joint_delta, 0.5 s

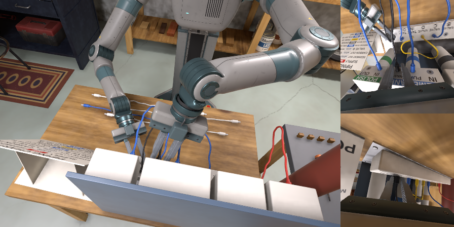R joints 25 33 -41 95 -148 23 8, 736 -136 69, 78 52 -34, -55 83 0, 26. L joints 91 10 -87 70 -100 71 -117, 787 -59 285, 33 -25 -91, 0 96 -27, 26. Torso joints 738. Base. Camera 1005 -23 800, -59 -5 -80, -17 98 6

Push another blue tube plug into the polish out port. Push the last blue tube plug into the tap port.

R586692417654665681428500 L551542480739470620872500 B500500500
